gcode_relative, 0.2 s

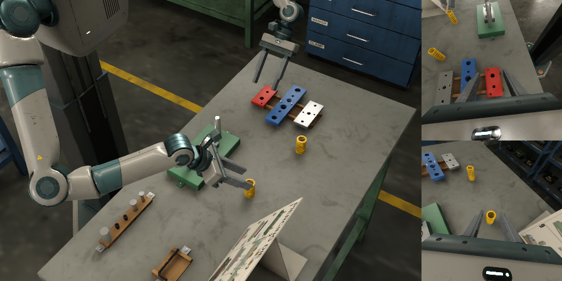R 643 -58 88, 47 51 -72, 74 -67 0, 50. L 487 352 82, -3 -64 -77, -100 4 0, 67. Base. Camera 1090 -808 1214, -40 54 -74, 84 55 -6

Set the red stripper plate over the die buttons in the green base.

T2 G91 G1 X0.0 Y0.9 Z-9.3
